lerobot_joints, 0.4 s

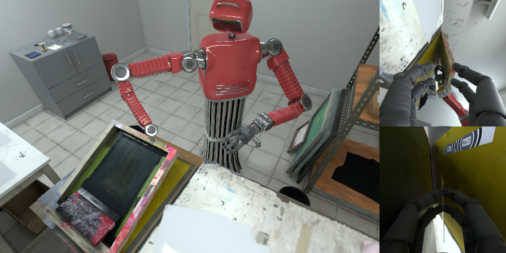R joints 14 92 -59 113 -13 -62 -52, 419 -653 77, 66 -62 -42, -30 29 -91, 0, tips 18 -4 146, 18 7 147, -18 6 146, -18 -5 146. L joints 44 24 -65 108 -126 23 2, 471 -155 179, 31 -93 -19, 18 -14 97, 34, tips 18 26 147, 18 -25 146, -18 -25 147, -18 25 147. Torso joints 450. Camera 1097 -434 946, -72 12 -68, 21 98 -5
{"right_j1.pos": 14.3, "right_j2.pos": 92.0, "right_j3.pos": -59.1, "right_j4.pos": 113.3, "right_j5.pos": -12.7, "right_j6.pos": -62.0, "right_j7.pos": -51.6, "right_grip.pos": 0, "right_thumb_x.pos": 18.4, "right_thumb_y.pos": -4.2, "right_thumb_z.pos": 146.3, "right_index_x.pos": 18.4, "right_index_y.pos": 6.6, "right_index_z.pos": 146.8, "right_middle_x.pos": -18.4, "right_middle_y.pos": 6.3, "right_middle_z.pos": 145.9, "right_ring_x.pos": -18.4, "right_ring_y.pos": -4.8, "right_ring_z.pos": 145.5, "left_j1.pos": 44.1, "left_j2.pos": 24.0, "left_j3.pos": -65.5, "left_j4.pos": 108.0, "left_j5.pos": -126.2, "left_j6.pos": 23.3, "left_j7.pos": 1.5, "left_grip.pos": 27, "left_thumb_x.pos": 18.3, "left_thumb_y.pos": 25.6, "left_thumb_z.pos": 146.7, "left_index_x.pos": 18.4, "left_index_y.pos": -24.8, "left_index_z.pos": 146.1, "left_middle_x.pos": -18.4, "left_middle_y.pos": -25.5, "left_middle_z.pos": 146.5, "left_ring_x.pos": -18.4, "left_ring_y.pos": 25.3, "left_ring_z.pos": 146.6, "t1.pos": 449.7}

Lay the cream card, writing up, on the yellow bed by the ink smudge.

{"right_j1.pos": 15.3, "right_j2.pos": 91.8, "right_j3.pos": -57.3, "right_j4.pos": 109.1, "right_j5.pos": -2.1, "right_j6.pos": -53.9, "right_j7.pos": -58.4, "right_grip.pos": 0, "right_thumb_x.pos": 18.4, "right_thumb_y.pos": 15.3, "right_thumb_z.pos": 134.7, "right_index_x.pos": 18.4, "right_index_y.pos": -23.2, "right_index_z.pos": 128.1, "right_middle_x.pos": -18.4, "right_middle_y.pos": -20.2, "right_middle_z.pos": 129.8, "right_ring_x.pos": -18.4, "right_ring_y.pos": 16.3, "right_ring_z.pos": 134.2, "left_j1.pos": 44.2, "left_j2.pos": 23.9, "left_j3.pos": -65.5, "left_j4.pos": 107.9, "left_j5.pos": -126.1, "left_j6.pos": 23.3, "left_j7.pos": 1.5, "left_grip.pos": 27, "left_thumb_x.pos": 18.3, "left_thumb_y.pos": 26.3, "left_thumb_z.pos": 147.0, "left_index_x.pos": 18.4, "left_index_y.pos": -24.1, "left_index_z.pos": 146.1, "left_middle_x.pos": -18.4, "left_middle_y.pos": -25.6, "left_middle_z.pos": 146.4, "left_ring_x.pos": -18.4, "left_ring_y.pos": 24.9, "left_ring_z.pos": 146.6, "t1.pos": 449.8}
